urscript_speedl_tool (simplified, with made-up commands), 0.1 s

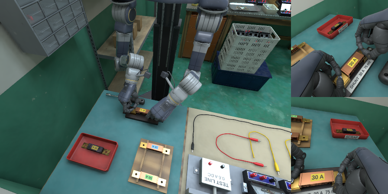R -64 595 415, 27 93 -25, -70 1 -72, 0, tips 18 36 106, 18 56 108, 6 45 63, -10 43 56, -22 42 51. L 31 594 390, -26 93 27, 70 -1 72, 0, tips 17 -35 106, 20 -56 108, 6 -44 63, -10 -43 56, -22 -42 51. Base. Camera 633, 0 77 64, 100 0 0

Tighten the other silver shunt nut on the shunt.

right: speedl(in_tool([-0.004, 0.006, -0.001, 0.65, 0.01, -1.75]), a=5)
right: rq_move(255)
right: set_thumb([0.003, -0.021, 0.000])
right: set_index([0.000, 0.020, -0.001])
right: set_middle([0.000, 0.000, 0.000])
right: set_ring([0.000, 0.000, 0.000])
right: set_little([0.000, 0.000, 0.000])
left: speedl(in_tool([-0.003, -0.004, 0.007, 0.70, -0.03, -1.59]), a=5)
left: rq_move(255)
left: set_thumb([0.004, 0.019, -0.001])
left: set_index([-0.001, -0.021, 0.002])
left: set_middle([0.000, 0.000, 0.000])
left: set_ring([0.000, 0.000, 0.000])
left: set_little([0.000, 0.000, 0.000])
set_base([0.000, 0.000, 0.00])
